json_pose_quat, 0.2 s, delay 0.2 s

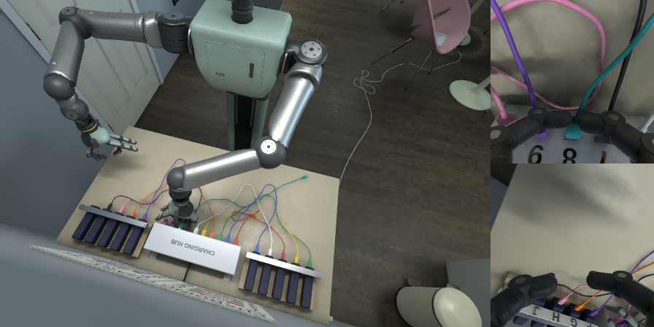R 463 -436 137, 19 16 -97, -65 76 0, 25, tips 0 -23 129, 23 103 129, 0 20 131, -23 102 129. L 614 -81 35, 31 -4 -95, 0 100 -4, 3, tips 0 13 128, 23 -97 134, 0 -7 129, -23 -97 134. Base. Camera 764 182 966, -46 -8 -89, -26 96 5
{"right": {"position": [0.463, -0.436, 0.137], "rotation": [0.116, -0.343, 0.931, 0.041], "gripper": 0.025, "thumb": [0.000, -0.023, 0.129], "index": [0.023, 0.103, 0.129], "middle": [0.000, 0.020, 0.131], "ring": [-0.023, 0.102, 0.129]}, "left": {"position": [0.614, -0.081, 0.035], "rotation": [0.157, -0.002, 0.987, -0.020], "gripper": 0.003, "thumb": [0.000, 0.013, 0.128], "index": [0.023, -0.097, 0.134], "middle": [0.000, -0.007, 0.129], "ring": [-0.023, -0.097, 0.134]}, "base": [0.000, 0.000, 0.000]}

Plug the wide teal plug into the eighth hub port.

{"left": {"position": [0.626, -0.081, 0.036], "rotation": [0.158, -0.003, 0.987, -0.020], "gripper": 0.000, "thumb": [0.000, 0.009, 0.126], "index": [0.023, -0.089, 0.140], "middle": [0.000, -0.002, 0.127], "ring": [-0.023, -0.087, 0.141]}}
